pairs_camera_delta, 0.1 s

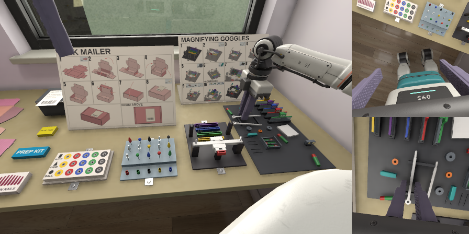R 273 -9 626, 0 77 64, 9 64 -76, 18. L -151 -39 93, 0 76 64, 84 -35 42, 128. Base. Head -33 40. Camera 416, 0 -77 -64

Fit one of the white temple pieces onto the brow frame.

R: position x=+0 y=-1 z=-1 grip=-18 | L: position x=+0 y=+0 z=+0 | base forward=+0 left=+0 turn_left=+0.0 | head pan=+0.1 tilt=-0.1
